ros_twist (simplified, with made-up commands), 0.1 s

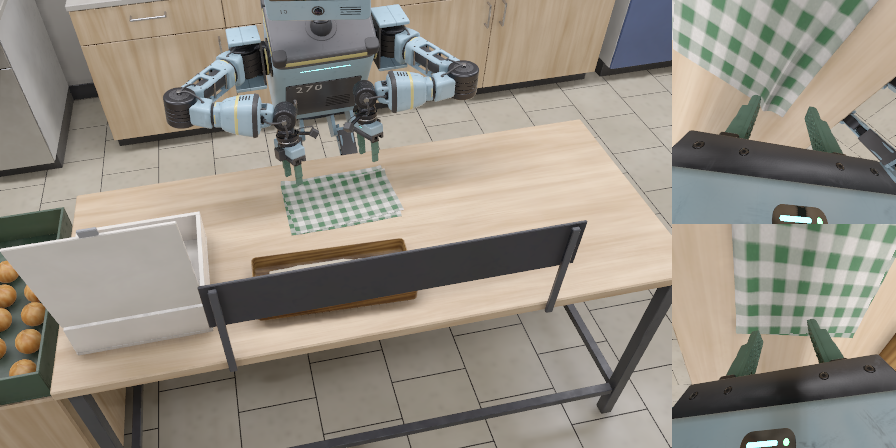R 453 -171 76, 18 1 -98, 91 37 17, 60. L 401 85 73, 18 1 -98, -91 -37 -17, 60. Base. Camera 1953 -321 1386, -69 13 -71, 22 98 -3

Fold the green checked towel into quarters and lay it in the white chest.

right_twist: {linear: {x: 0.111, y: 0.048, z: 0.016}, angular: {x: -0.12, y: 0.09, z: 0.57}}
right_gripper: {position: 0.060}
left_twist: {linear: {x: -0.002, y: -0.057, z: 0.018}, angular: {x: -0.10, y: 0.09, z: 0.58}}
left_gripper: {position: 0.060}
cmd_vel: {linear: {x: 0.000, y: 0.000}, angular: {z: 0.00}}
